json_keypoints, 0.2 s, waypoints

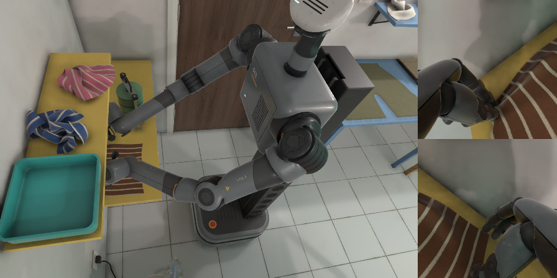R 711 -151 30, 1 0 -100, 100 1 1, 52, tips 16 12 124, 27 81 125, 6 81 125, -13 40 67. L 699 59 22, 2 -1 -100, -100 0 -2, 0, tips 17 -39 125, 24 -53 126, 6 -47 125, -14 -43 56. Base. Camera 456 503 1026, -21 -53 -82, -97 18 14
{"right": {"points": [709.5, -150.4, 150.4, 674.7, -150.9, 30.0, 746.7, -150.3, 30.8], "thumb": [16.3, 12.4, 123.6], "index": [26.7, 81.1, 124.9], "middle": [5.6, 80.8, 124.8], "ring": [-13.1, 40.1, 66.9]}, "left": {"points": [697.6, 59.8, 142.2, 689.4, 58.7, 22.1, 709.4, 58.8, 22.4], "thumb": [16.7, -39.1, 124.9], "index": [24.0, -52.7, 125.5], "middle": [5.6, -47.4, 124.8], "ring": [-13.5, -42.7, 56.1]}, "base": [0.0, 0.0, 0.000]}

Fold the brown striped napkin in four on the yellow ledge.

{"right": {"points": [710.8, -147.6, 147.2, 678.7, -148.0, 26.8, 745.5, -147.4, 27.5], "thumb": [17.3, 17.9, 123.1], "index": [26.7, 79.1, 124.4], "middle": [5.6, 78.4, 124.3], "ring": [-13.3, 40.7, 66.4]}, "left": {"points": [697.6, 59.6, 141.9, 689.4, 58.5, 21.8, 709.4, 58.5, 22.1], "thumb": [21.6, -74.2, 108.2], "index": [22.9, -34.5, 117.5], "middle": [5.6, -32.5, 115.8], "ring": [-13.4, -42.2, 56.5]}}
